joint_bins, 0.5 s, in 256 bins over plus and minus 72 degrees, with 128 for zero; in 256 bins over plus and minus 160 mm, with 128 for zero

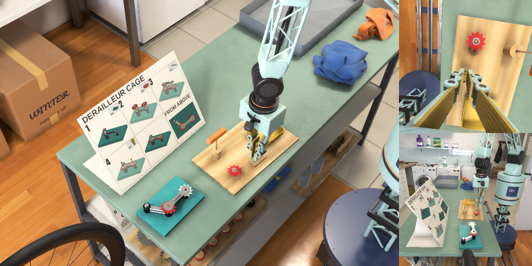R joints 46 45 129 0 7 -43, 438 -424 63, 0 0 -100, -5 -100 0, 6. Torso joints 224. Camera 1329 122 1385, -48 -43 -77, -68 74 1

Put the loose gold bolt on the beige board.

128 130 128 137 126 119 1 128
